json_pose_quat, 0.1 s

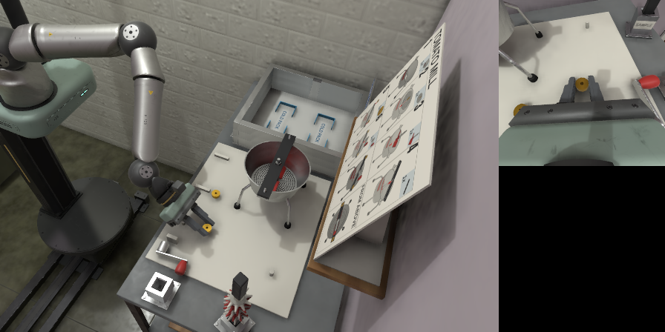R 731 -155 37, 82 -6 -57, -8 -100 0, 24. Base. Camera 965 -589 918, -18 60 -78, 93 37 7
{"arm": {"position": [0.731, -0.155, 0.037], "rotation": [0.016, 0.886, -0.035, 0.462], "gripper": 0.024}, "base": [0.000, 0.000, 0.000]}

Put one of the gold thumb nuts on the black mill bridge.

{"arm": {"position": [0.746, -0.141, 0.079], "rotation": [0.002, 0.886, -0.008, 0.463], "gripper": 0.000}}
